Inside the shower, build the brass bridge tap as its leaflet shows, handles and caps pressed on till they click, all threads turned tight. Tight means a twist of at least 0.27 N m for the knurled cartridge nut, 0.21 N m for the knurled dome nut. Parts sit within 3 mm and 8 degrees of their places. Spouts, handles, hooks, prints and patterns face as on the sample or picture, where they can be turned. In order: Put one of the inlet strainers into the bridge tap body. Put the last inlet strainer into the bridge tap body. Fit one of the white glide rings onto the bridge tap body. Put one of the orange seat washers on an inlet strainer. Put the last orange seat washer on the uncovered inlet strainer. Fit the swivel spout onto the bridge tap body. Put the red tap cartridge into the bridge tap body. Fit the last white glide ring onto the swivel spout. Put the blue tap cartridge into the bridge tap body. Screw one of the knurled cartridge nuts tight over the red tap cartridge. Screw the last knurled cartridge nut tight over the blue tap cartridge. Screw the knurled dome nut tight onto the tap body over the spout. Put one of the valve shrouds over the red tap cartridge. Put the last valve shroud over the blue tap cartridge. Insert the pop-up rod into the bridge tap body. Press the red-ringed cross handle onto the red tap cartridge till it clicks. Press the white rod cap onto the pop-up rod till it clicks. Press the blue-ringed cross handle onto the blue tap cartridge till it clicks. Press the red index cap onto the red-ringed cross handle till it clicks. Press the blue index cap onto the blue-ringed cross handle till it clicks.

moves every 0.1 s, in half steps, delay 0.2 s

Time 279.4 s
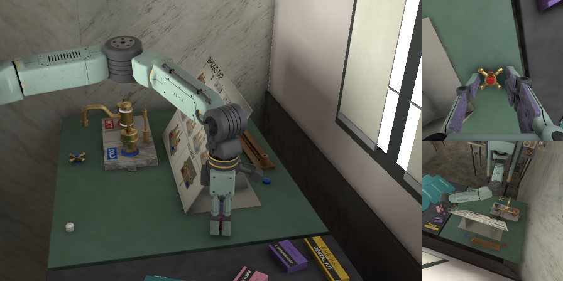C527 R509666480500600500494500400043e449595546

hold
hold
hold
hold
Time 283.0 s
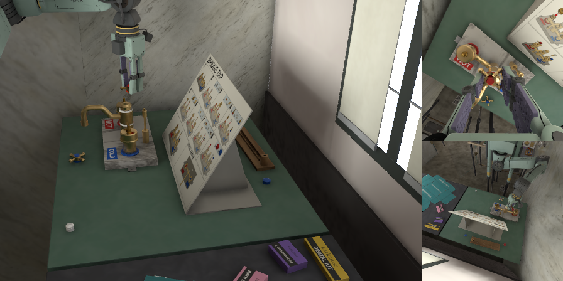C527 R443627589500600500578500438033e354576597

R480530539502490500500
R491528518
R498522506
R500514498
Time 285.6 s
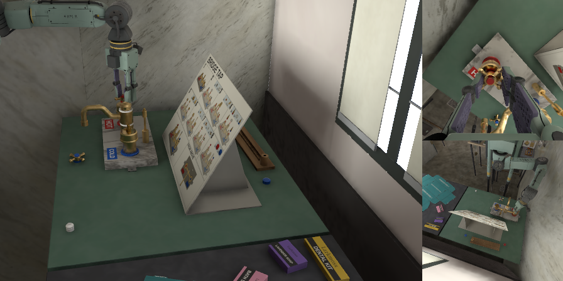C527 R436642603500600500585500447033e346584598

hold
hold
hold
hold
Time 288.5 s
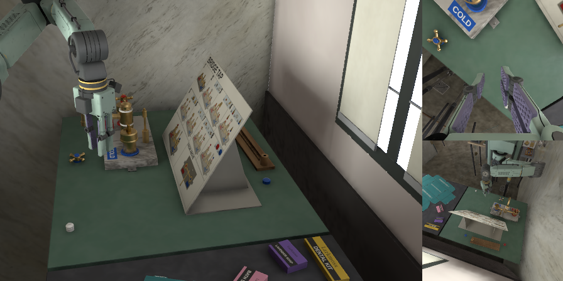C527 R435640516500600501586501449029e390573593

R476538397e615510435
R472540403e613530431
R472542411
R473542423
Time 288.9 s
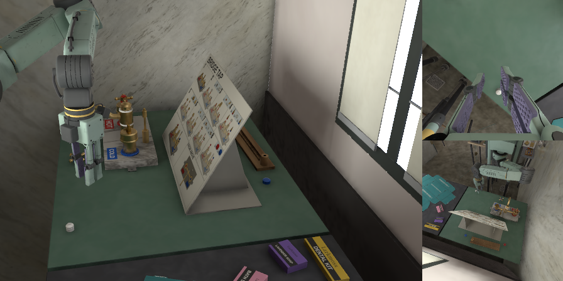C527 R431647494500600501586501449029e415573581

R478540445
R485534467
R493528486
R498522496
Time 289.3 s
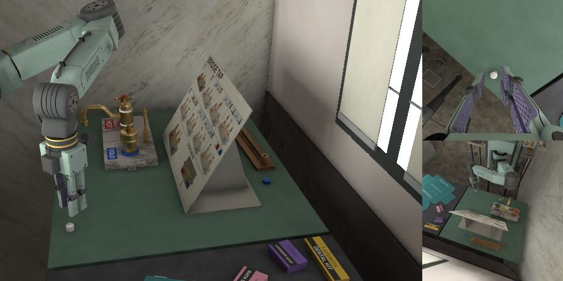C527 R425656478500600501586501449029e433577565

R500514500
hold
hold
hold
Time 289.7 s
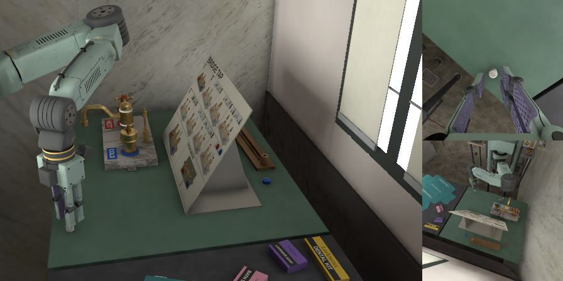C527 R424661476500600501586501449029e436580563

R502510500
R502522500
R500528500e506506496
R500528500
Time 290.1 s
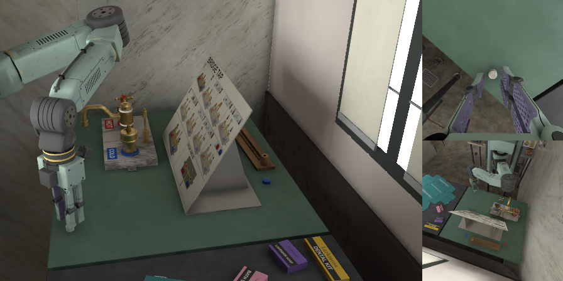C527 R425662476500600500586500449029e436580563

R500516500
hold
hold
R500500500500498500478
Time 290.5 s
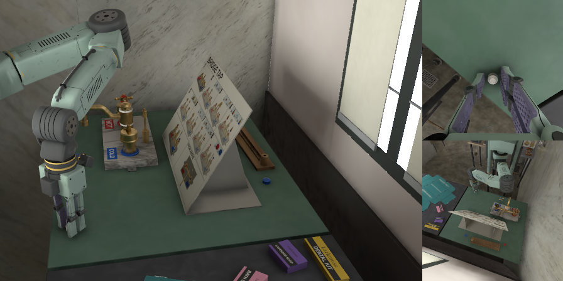C527 R425667476500600500586500449029e438582562

hold
hold
hold
hold
hold
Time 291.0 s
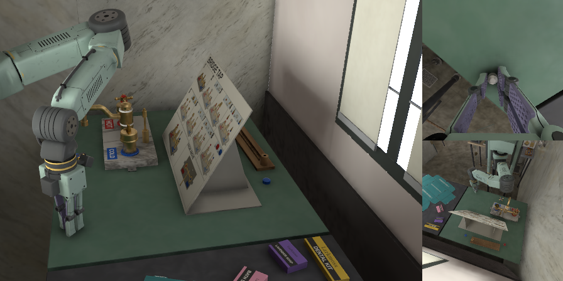C527 R425667476500600500586500450016e438582562

hold
hold
hold
hold
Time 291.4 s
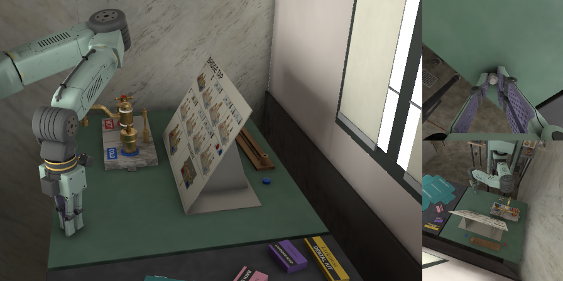C527 R425667476500600500586500450015e438582562

R500492502
R502482504
R507474512
R513472525
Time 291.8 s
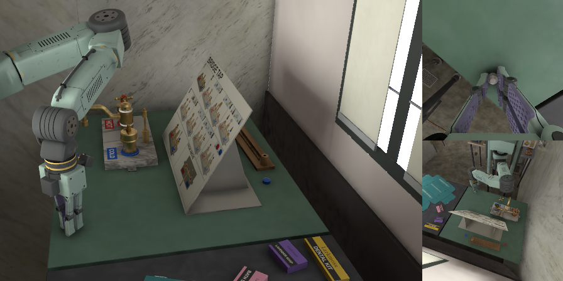C527 R425666476500600500586500450015e437582562

R526466549
R535460570500502500500
R540460584e408486584
R542460590e405490574
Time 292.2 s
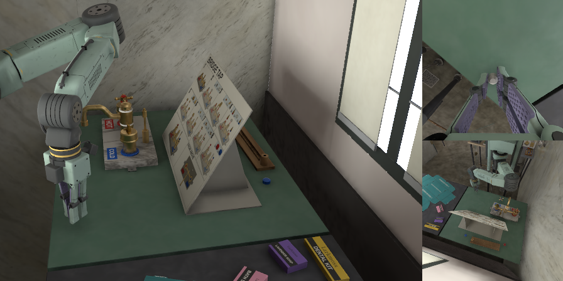C527 R428660481500600500586500449015e431579570

R544462596e401496570
R540464596e405502558
R536464598e410502546
R534464596e416500536
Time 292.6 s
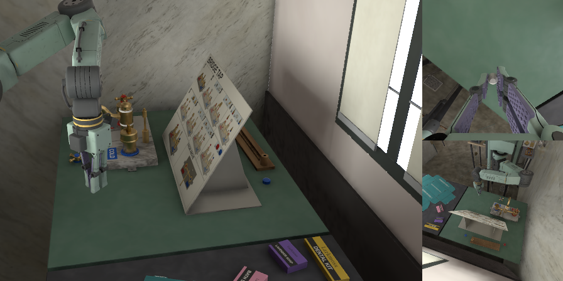C527 R436652500500600500586500449015e411578586

R530464597e419506532
R526464599500502500500e423506525
R524464601e427502519
R522464601
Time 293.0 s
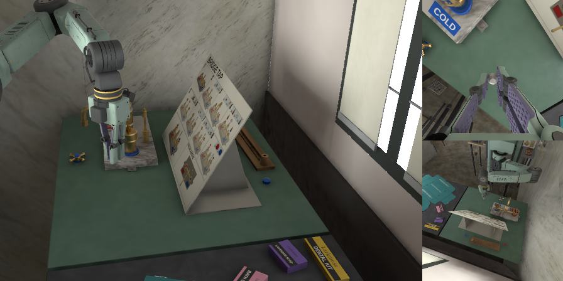C527 R443644520500600500586500449015e392579595

R522462601
R522460601
R522462599e464496502
R522466599e470492501
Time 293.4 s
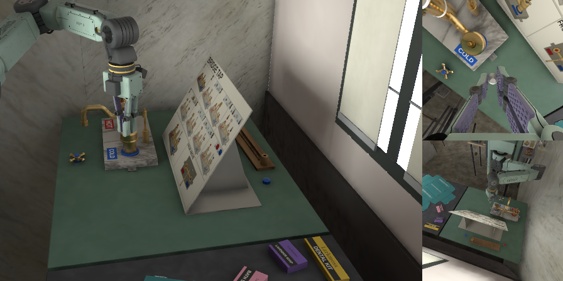C527 R448636542500600499585500448015e378581598

R522470593e480496501
R518478583502502498500e486502501
R513494559e492506502
R510504538e498502500
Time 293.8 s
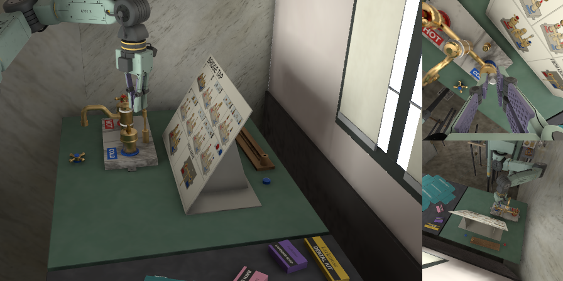C527 R453629562499600499585500448015e371581599

R505514518502500500500e500508502
R502518504e500508502
R500516498
hold
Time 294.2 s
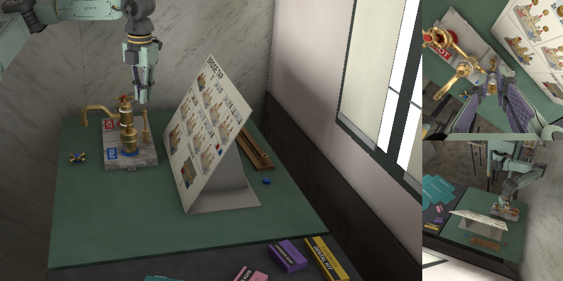C527 R455629571500600500585500447015e370582599

hold
hold
R502506504
R504512508
R504516506
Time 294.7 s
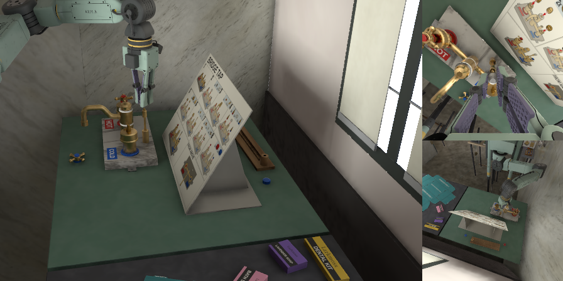C527 R455631571500600500585500447015e370583600

R502516502
R500516500
R500514500
R500510502
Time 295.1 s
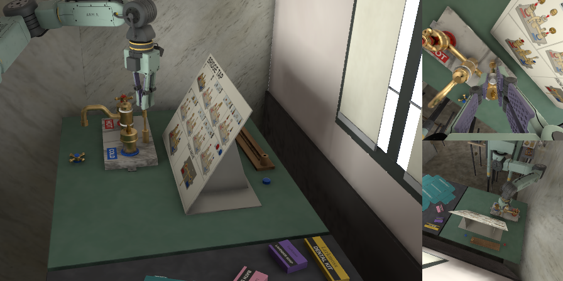C527 R456633572500600500585500447015e370584600

hold
hold
hold
R500508500
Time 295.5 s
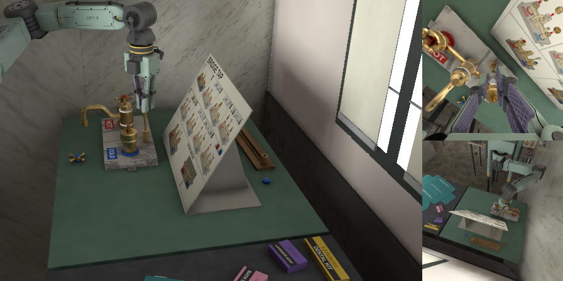C527 R455635572500600500585500447015e370586600

R500516500
R500522500
R500528500
R500530500
hold
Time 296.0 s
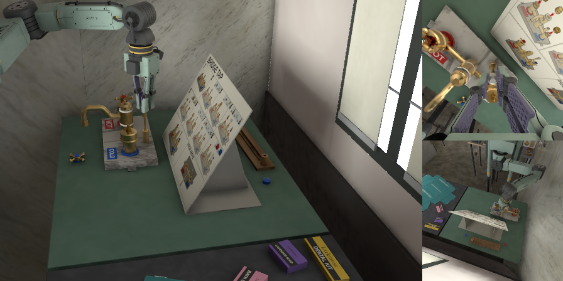C527 R455635572501600500585500447015e370586600

hold
R500534500
R500538500
R500540500
R500542502e498510502
hold
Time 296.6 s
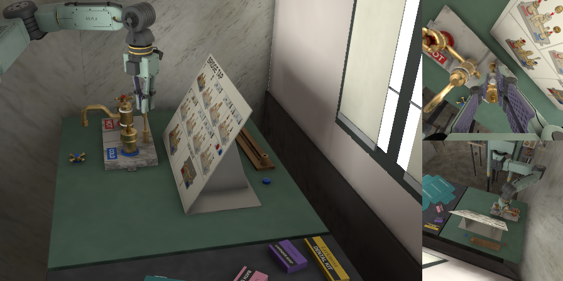C527 R455636572501600500585499447015e370587600

hold
hold
R500532502
R500522500
R500512500
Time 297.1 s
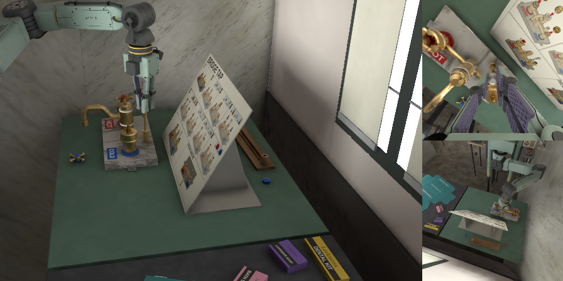C527 R455636572501600500585499447015e370586600

R500502500500500502511
R500500500
hold
hold
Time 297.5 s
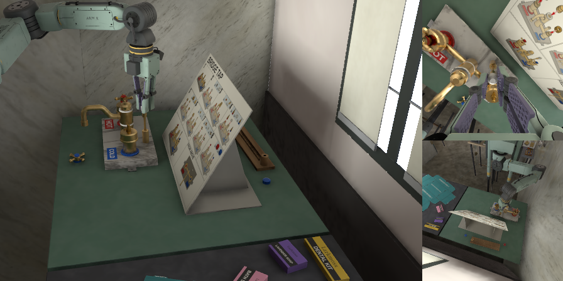C527 R455636572500600500585500447019e370586600

hold
hold
R500492500
R500482500
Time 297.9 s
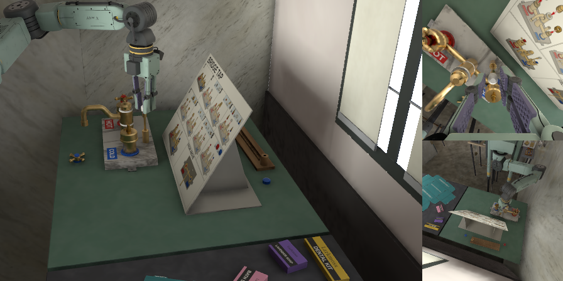C527 R455636572500600500585500447026e370586600

R500466500
R500458500e502474494
R500462500
R500476500
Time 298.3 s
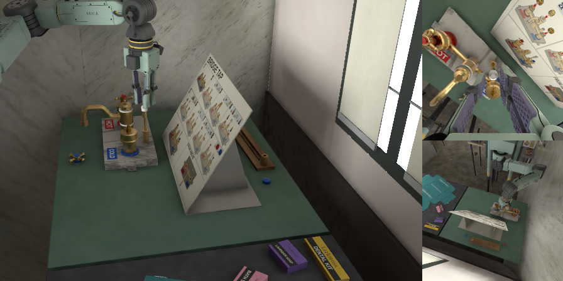C527 R455632572500600500585500447026e370584600

R500488500
hold
hold
hold
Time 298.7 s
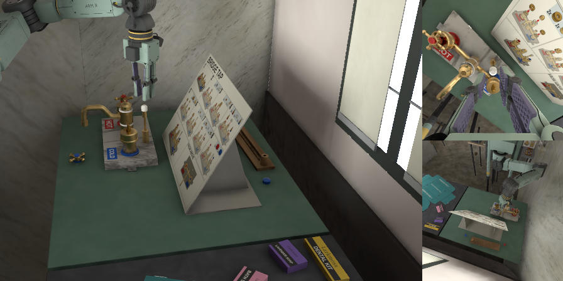C527 R455626572500600500585500447026e371581599

B498497500
B493490500
B488481500
B485477500
B487479500
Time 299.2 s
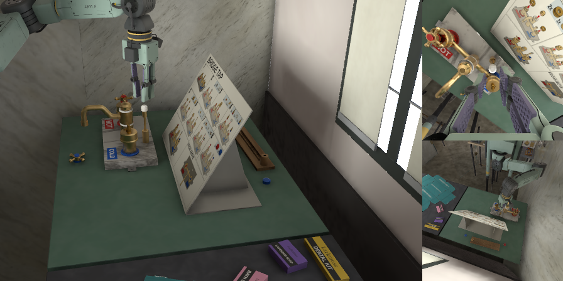C527 R454626570500600500585500447026e370581597

B493489500
hold
hold
hold
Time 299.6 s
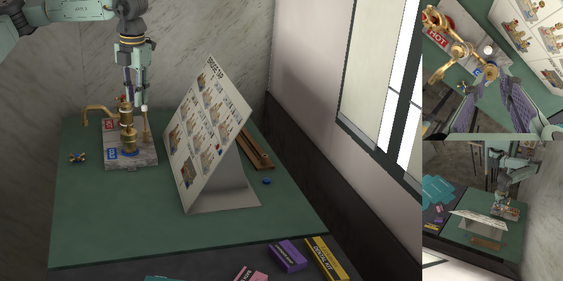C527 R452626561500600500585500447026e367581588

hold
hold
hold
R488502497500506500523
R474510493500514500500
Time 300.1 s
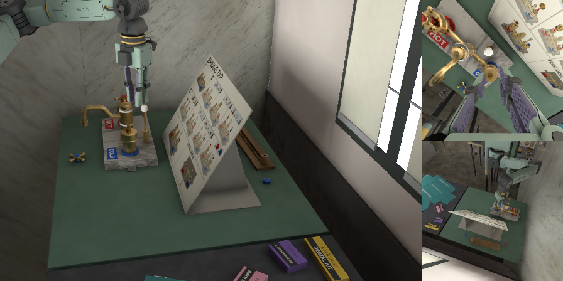C527 R452626562500600500585500447026e367581589

R452524488500524500500
R431538483500536500500e440532505
R413548480500546500500e422540503
R407554478500550500500e414544498
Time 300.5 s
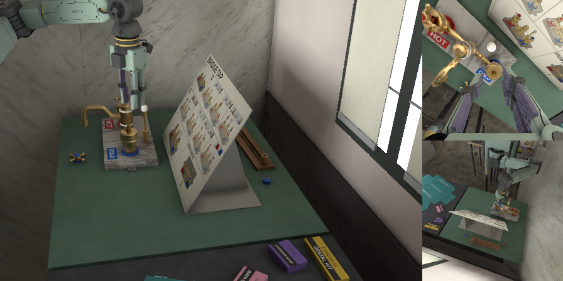C527 R447628561500600500580500440039e363583590

R405560476500552502500
R407560476500550502500
R409564478498550502500
R421562481498546502500
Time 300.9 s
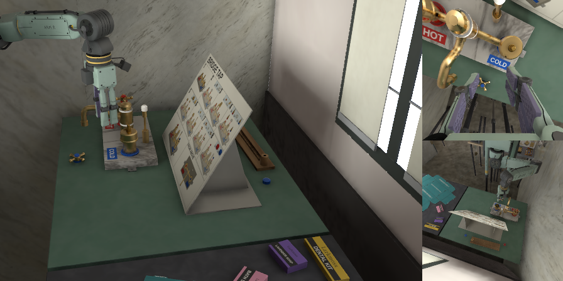C527 R428639556500600501554500416049e345593590

R443556485500538502500e439538477
R464546490500528500500
R482534497500514500500
R494526500
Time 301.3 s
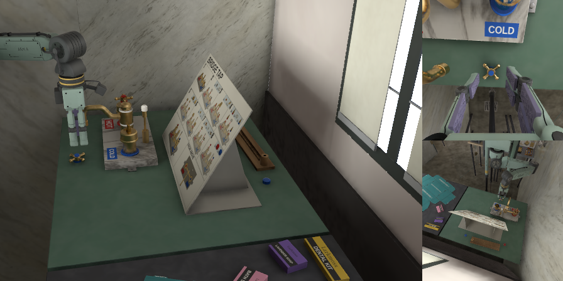C527 R412652552500600500524500403049e329605585

R500514500500500502500
R500504500
hold
hold
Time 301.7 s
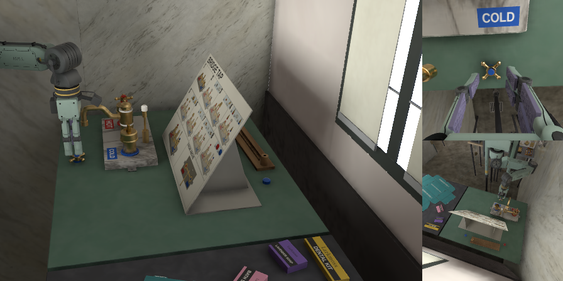C527 R409658552500600500518500402049e326608584

R502508498500498500500
R504518498
R504530498500496500500
R502536500
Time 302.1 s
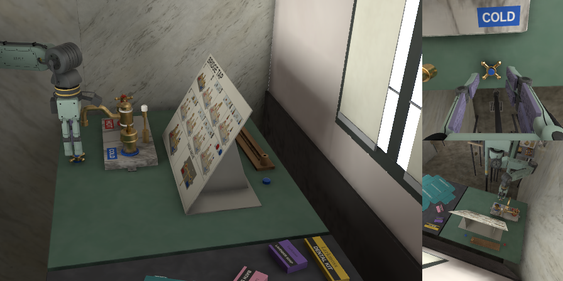C527 R409658552500600500518500402049e326608584

R500534500
R500524500
R500512500
hold
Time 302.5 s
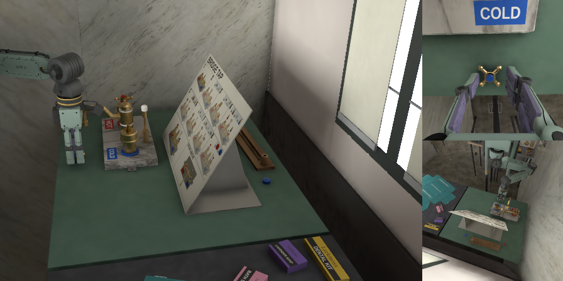C527 R410665551499600500520500402049e326612584

hold
R500500500500500500476
hold
hold
hold
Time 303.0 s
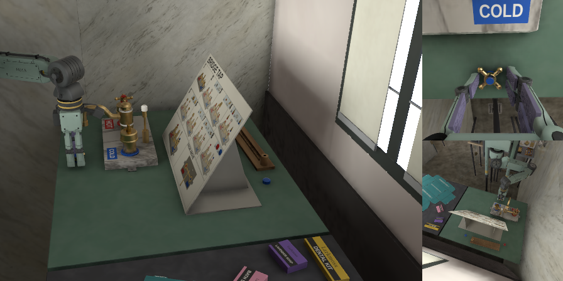C527 R410666551500600500520500402049e326613583

hold
hold
hold
hold
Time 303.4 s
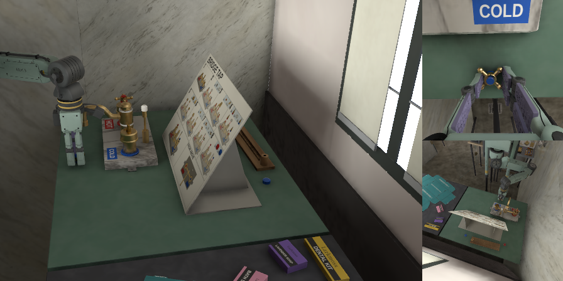C527 R410666551500600500520500402034e326613583

hold
hold
R500490500
R502480500500496500500
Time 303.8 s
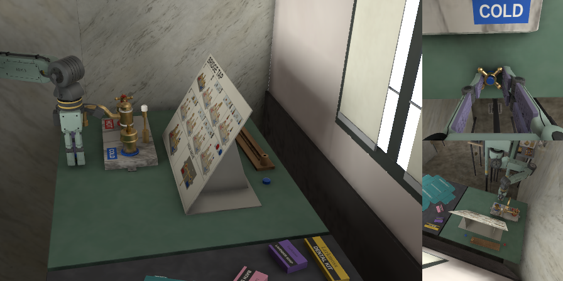C527 R410666551500600500520500402033e326613583

R512464503500488500500
R522452503500478500500e527470515
R540436506500468500500e547458522
R558426507500460500500e567450525
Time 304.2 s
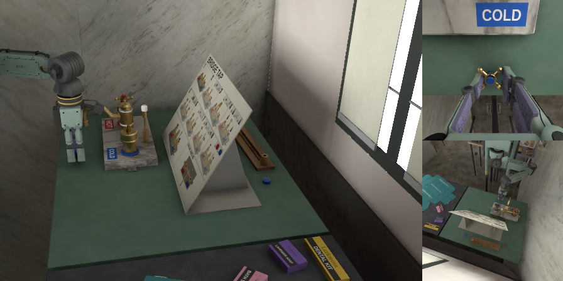C527 R411662551500600500523500403033e327611584

R572420509500454500500e579444525
R578422509500450500500e583440520
R582426512500450500500e583440514
R584432512500452498500e582444506
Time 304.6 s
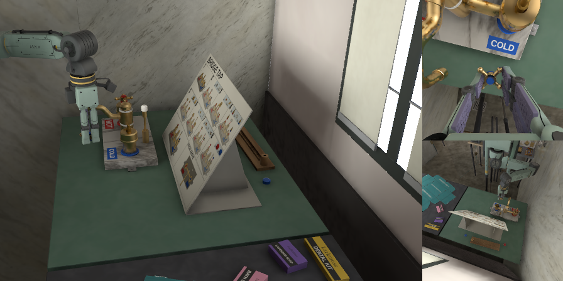C527 R422648553500600500549500413033e340601589

R584448510500458498500e576452501
R578464509500462498500
R556490508500472498500
R534510507502480498500
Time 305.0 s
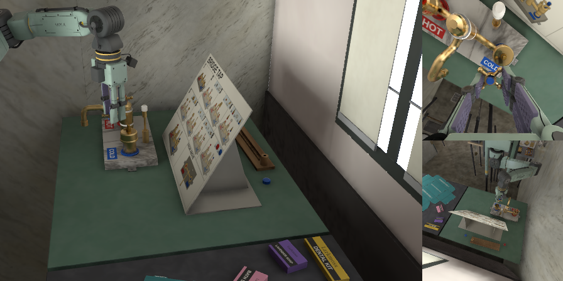C527 R439634555499600500575500434033e358589590

R514522503502490500500
R504522500500496500500
R500516500
hold
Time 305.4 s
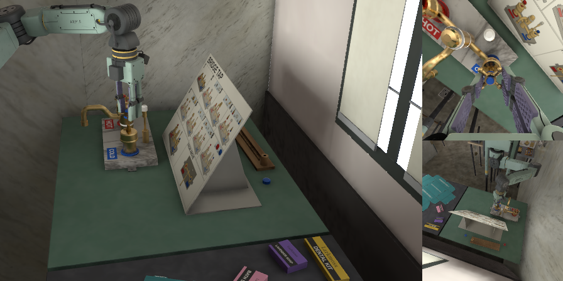C527 R447634556500600500585500447033e365587590

hold
hold
R500506498
R498514498
R498518498
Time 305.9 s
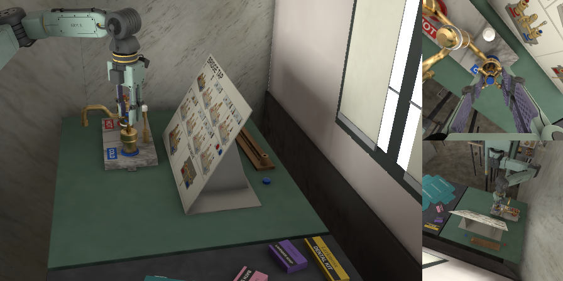C527 R447636556500600500585500447033e365589591

R500520500e496504502
R500520500
R500518500
R500510500
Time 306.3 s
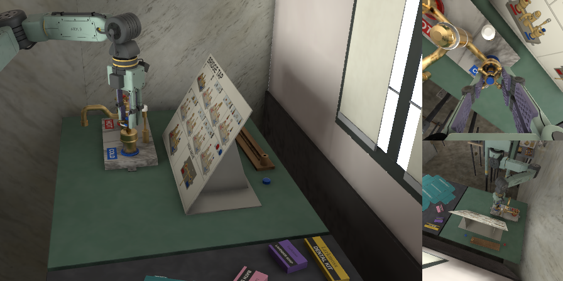C527 R447640556500600500585500447033e365590591

R500504500
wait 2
R500510500
R500516500
R500524500
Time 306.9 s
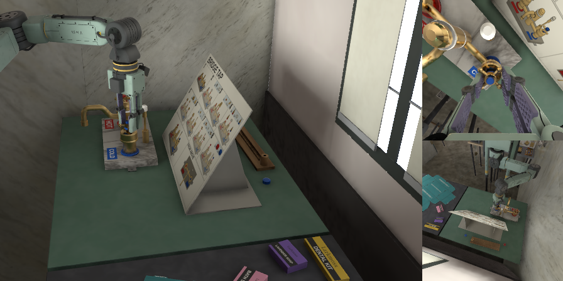C527 R447642556500600500585500447033e364591591

R500530500
R500530500
hold
hold
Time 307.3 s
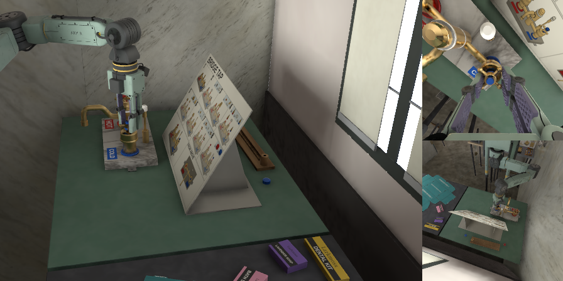C527 R447642556500600500585500447033e365592591

R500522500
R500514500
R500508500
R500502500502500500516
R500500500
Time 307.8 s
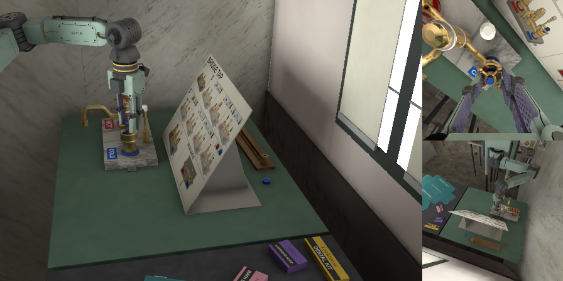C527 R447642556500600500585500447033e365592591

hold
hold
hold
hold
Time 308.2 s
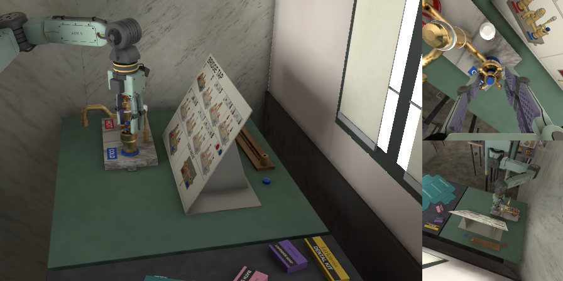C527 R447642556500600500585500447048e365592591

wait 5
R500502500
hold
hold
hold
R500488500
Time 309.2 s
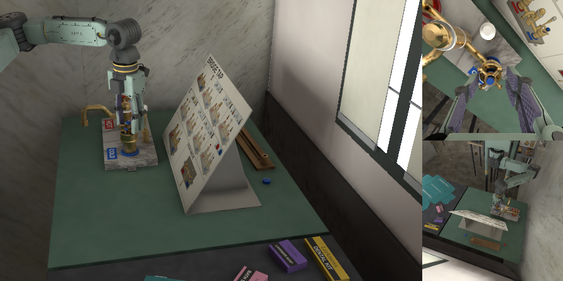C527 R447642556500600501585500447049e365592591

R500472500e498482498
R500450500e500470496
R500436500e504466494
R500442500e502470496
